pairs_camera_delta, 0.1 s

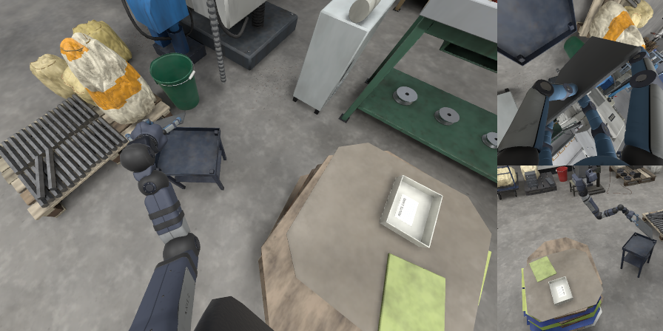R -347 -136 614, -31 -47 83, -23 -81 -54, 2, tips 0 -16 144, 93 4 144, 0 2 144, -92 5 144. Base. Camera 1285, 0 -36 -93

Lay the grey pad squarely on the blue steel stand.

position x=+0 y=+6 z=+15 rotation rx=+0.3 ry=-0.1 rz=+0.0 grip=-2 thumb thumb_x=+0 thumb_y=+18 thumb_z=-11 index index_x=-1 index_y=-4 index_z=+1 middle middle_x=+0 middle_y=-16 middle_z=-11 ring ring_x=+1 ring_y=-5 ring_z=+1
